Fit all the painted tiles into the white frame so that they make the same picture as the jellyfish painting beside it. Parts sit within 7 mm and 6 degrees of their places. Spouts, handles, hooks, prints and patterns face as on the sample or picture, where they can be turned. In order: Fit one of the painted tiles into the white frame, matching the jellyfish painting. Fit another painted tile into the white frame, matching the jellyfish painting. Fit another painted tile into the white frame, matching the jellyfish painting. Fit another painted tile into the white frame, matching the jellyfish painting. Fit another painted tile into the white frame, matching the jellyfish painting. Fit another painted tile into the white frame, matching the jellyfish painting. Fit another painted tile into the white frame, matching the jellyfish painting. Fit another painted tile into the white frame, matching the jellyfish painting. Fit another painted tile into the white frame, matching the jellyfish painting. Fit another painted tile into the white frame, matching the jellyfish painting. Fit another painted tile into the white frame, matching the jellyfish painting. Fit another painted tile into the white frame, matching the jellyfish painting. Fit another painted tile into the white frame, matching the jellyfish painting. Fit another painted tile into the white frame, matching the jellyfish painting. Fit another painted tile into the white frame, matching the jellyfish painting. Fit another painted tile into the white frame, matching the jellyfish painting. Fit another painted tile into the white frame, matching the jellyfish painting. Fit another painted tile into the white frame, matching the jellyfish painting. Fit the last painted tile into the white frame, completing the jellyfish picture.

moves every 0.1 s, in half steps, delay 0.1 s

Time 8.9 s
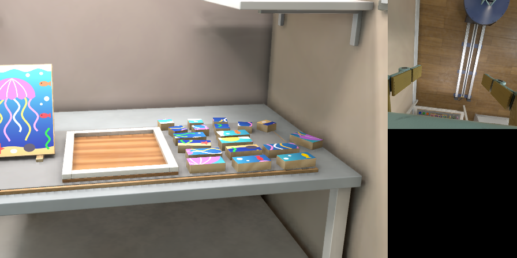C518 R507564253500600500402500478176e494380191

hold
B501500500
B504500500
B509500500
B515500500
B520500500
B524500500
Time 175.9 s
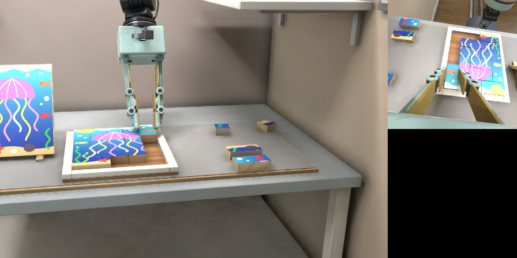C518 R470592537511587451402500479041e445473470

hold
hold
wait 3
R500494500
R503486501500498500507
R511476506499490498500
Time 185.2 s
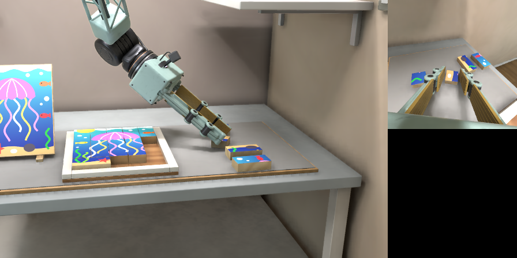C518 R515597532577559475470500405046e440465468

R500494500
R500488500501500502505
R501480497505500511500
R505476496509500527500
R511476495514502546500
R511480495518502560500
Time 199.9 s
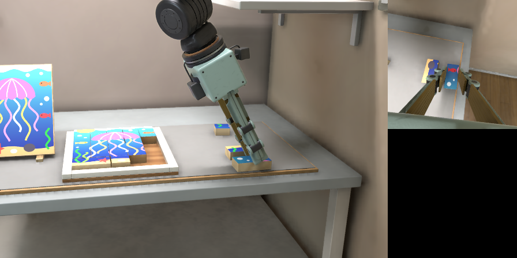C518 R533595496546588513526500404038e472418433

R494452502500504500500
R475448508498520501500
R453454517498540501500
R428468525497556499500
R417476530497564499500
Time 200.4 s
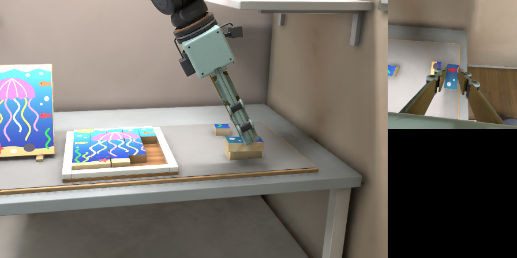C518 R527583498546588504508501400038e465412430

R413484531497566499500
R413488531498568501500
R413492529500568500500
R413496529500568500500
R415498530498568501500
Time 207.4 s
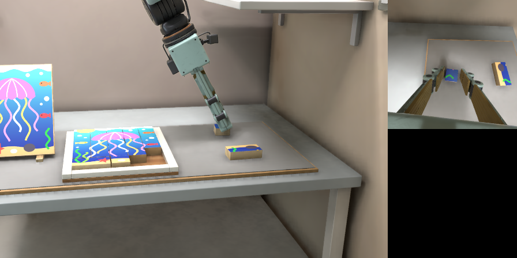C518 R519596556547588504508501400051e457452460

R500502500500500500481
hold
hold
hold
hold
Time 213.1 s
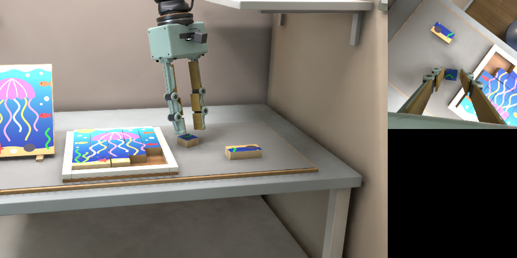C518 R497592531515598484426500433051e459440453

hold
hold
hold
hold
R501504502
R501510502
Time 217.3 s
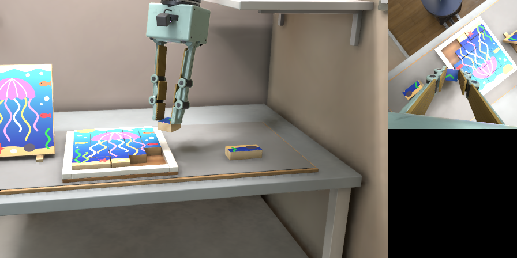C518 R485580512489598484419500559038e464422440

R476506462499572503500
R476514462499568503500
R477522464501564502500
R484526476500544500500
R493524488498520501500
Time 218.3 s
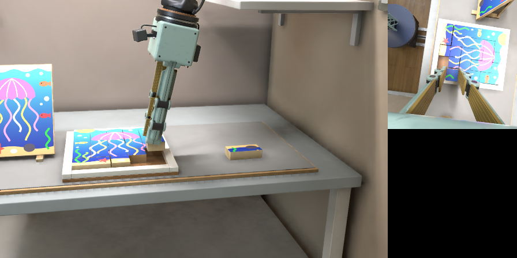C518 R478587501479598495479500598038e467415433

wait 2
R500504500
R501508502
R501512502
R500512500
R497512499502500499500
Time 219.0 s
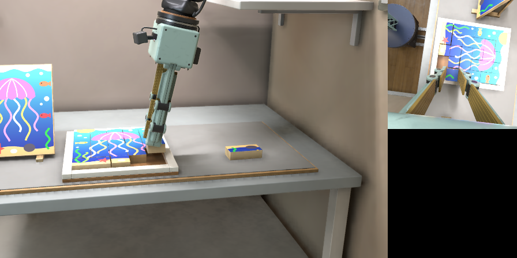C518 R478589502479598495478500598038e467416434

R494510500
R494510502
R497510503
R500510504
R501508502500500500510
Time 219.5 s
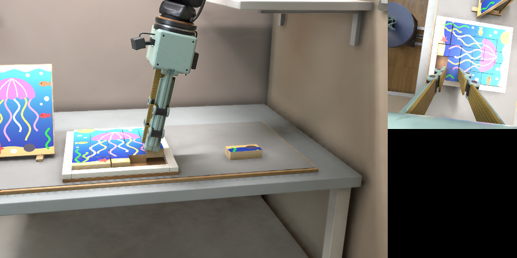C518 R477591502480598496478500598038e467418435

R500506500500500500505
R500504500
R500502500
hold
hold
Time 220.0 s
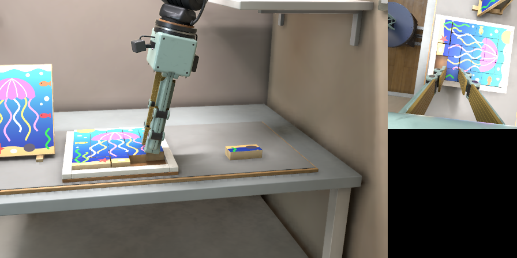C518 R477593502480598496478500598043e467419436

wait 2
R500494500
R501486497500502500540
R506468489501512502540
R515456479503526503540
R528450467505544507535
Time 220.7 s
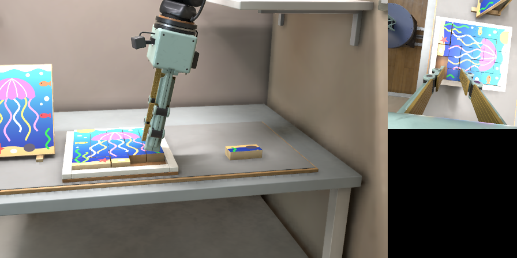C518 R477590501479598496481500598056e467416434

R538456461506558510500
R549472467508566514500
R553486476508566514500
R562500492509564516500
R567506505509562516500
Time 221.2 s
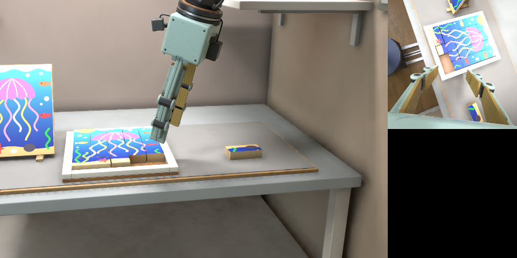C518 R487580493474595515532494595091e476405419

R574502517509560516500
R579496528508558514500
R586494541510558513500
R590500552509558511500
R595512558511554511500
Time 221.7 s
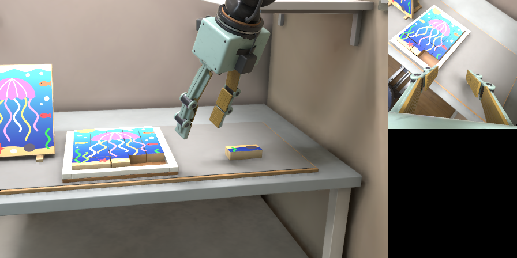C518 R507580499475590536577496564091e489407413

R592522562510550509500
R583538555509542505500
R562542546507532501500
R537538528506518500500
R517530515506508498500
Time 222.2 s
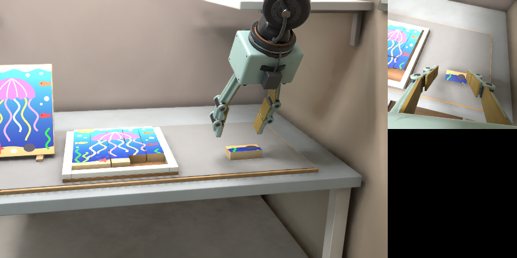C518 R529588513485586549596502527091e501420418

R505516507
R499510503
hold
R500502500
hold
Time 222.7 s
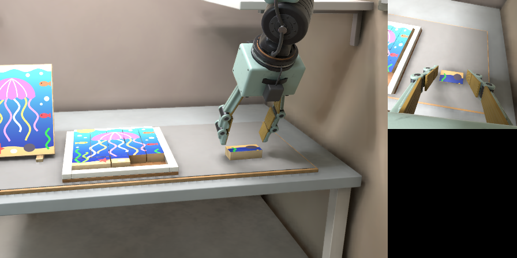C518 R530592514486585551597500525091e501422419

hold
hold
R500504500
R500508500
R500510500500502500500
R500510500
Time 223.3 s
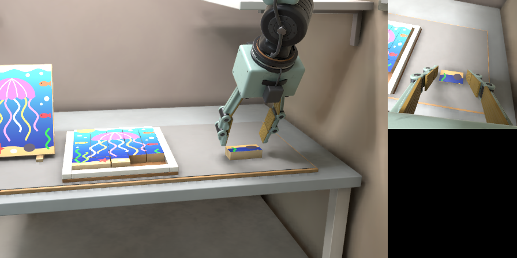C518 R530593514486585551597500525091e502422419

R500508500
R500510500
R500508500
R500508500
R500506500
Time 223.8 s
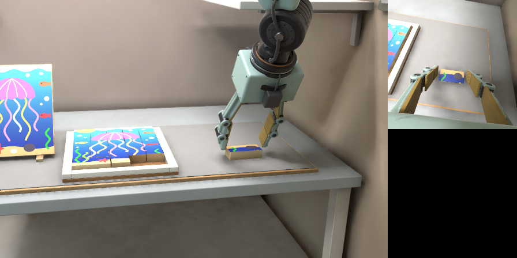C518 R530595514487585551597500525091e502424420

hold
hold
R500500500500500500482
hold
hold
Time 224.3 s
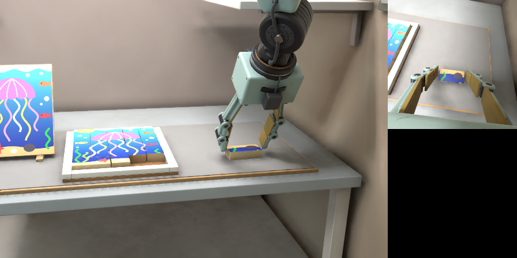C518 R530596514487585551597500525086e503424421

hold
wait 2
R500492500500500500490
R500482500
R500466500
R494456496501496497500
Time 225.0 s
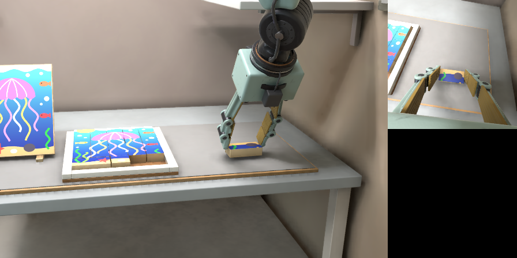C518 R530594514487585551597500524079e502423420

R473452481501480493500
R449456465504462488500
R429462453504448483500
R418470447504438483500
R414476449501432482500
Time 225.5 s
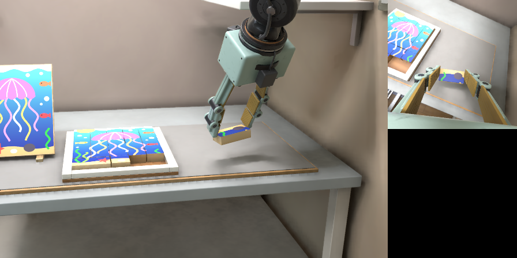C518 R519582506482585550586488550079e496413414

R418480453501430482500
R420482457500428483500
R424486462498428484500
R430490466496426484500
R434492471494426485500
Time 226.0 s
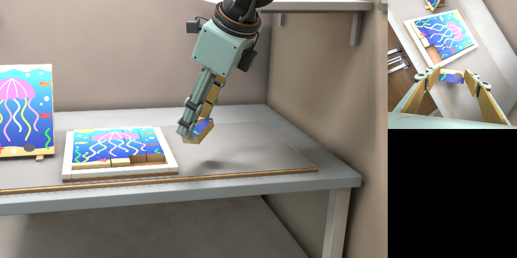C518 R499577495471588537538475589079e488404411

R440492475494424485500
R444494480492426486500
R448498484490426487500
R452502487489426489500
R459504491487424490500
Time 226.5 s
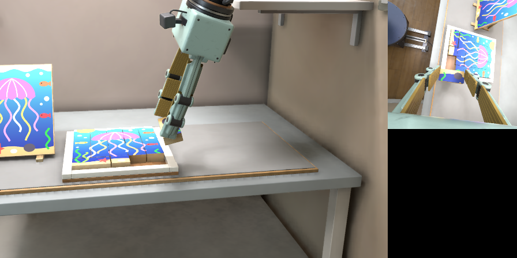C518 R484576489467594508466480592079e476404417

R465504495485424491500
R469506498484426492500
R474508500483426494500
R480510504481426495500
R485510506481426495500
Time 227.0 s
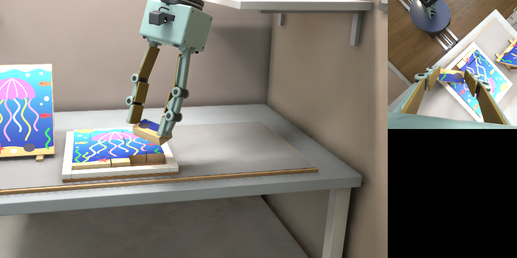C518 R477577488476595480419492558079e467410428

R490514506479426496500
R493518505476426495500
R499526509474428495500
R504530509474432495500
R505534507481450497500
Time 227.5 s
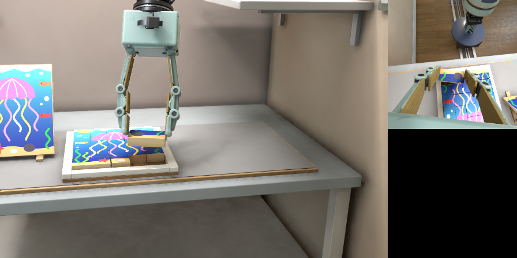C518 R475581490501589454400500497079e455424444

R502532504488470498500
R501524502
R500514500500496500500
R499506498
hold
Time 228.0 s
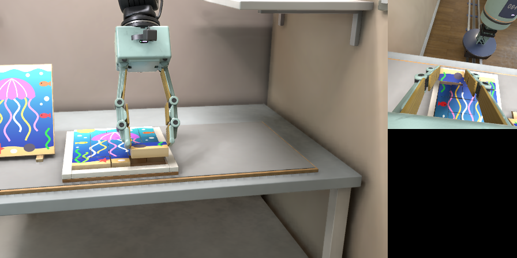C518 R476587490511585448402500478079e449433451

hold
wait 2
R501504502
R503508503
R503510501
R500512500
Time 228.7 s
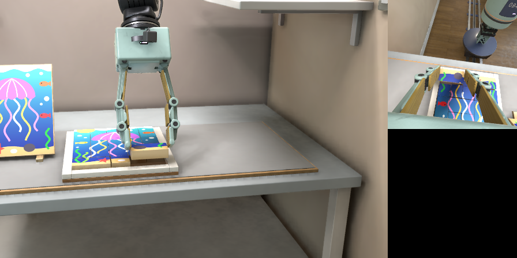C518 R476588491511585448402500478079e449434452

R496510502
R493510505
R493508505
R494508502
R498508501
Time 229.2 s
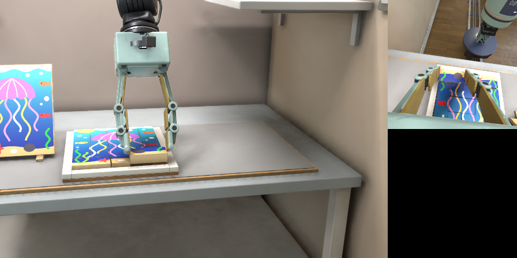C518 R475590491511585448402500478079e449436453

R500506500
R500506500500500500510
R500504500500500500506
R500504500
hold
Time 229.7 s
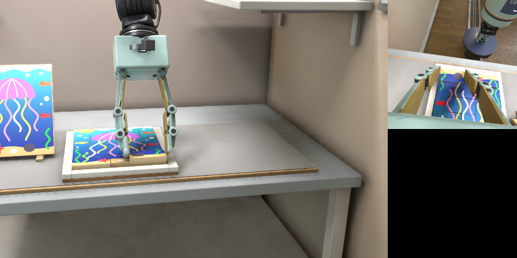C518 R475592492511585448402500478082e449437454

hold
hold
R500494500
R501488497
R503472486
R506454472
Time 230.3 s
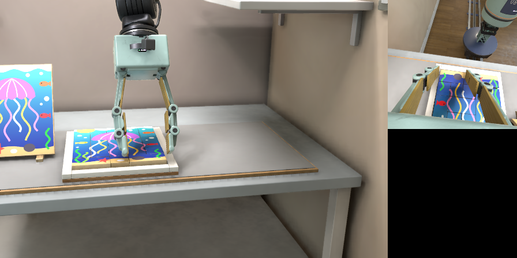C518 R475591491511585448402500478085e449436453

R509426453
R513406441
R515398436
R514406440
R512426454
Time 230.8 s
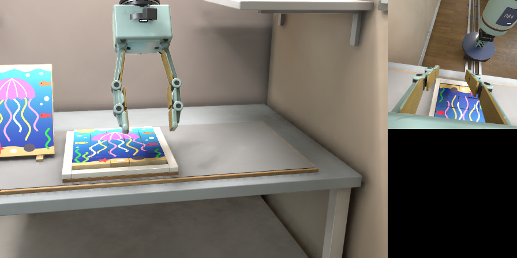C518 R478572479512586450402500478085e449417440

R509450468
R505480485
R501502493
hold
R498504501
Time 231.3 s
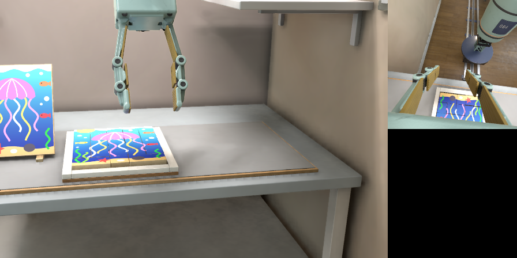C518 R479562472511585449402500478085e449408432

hold
hold
hold
hold
hold
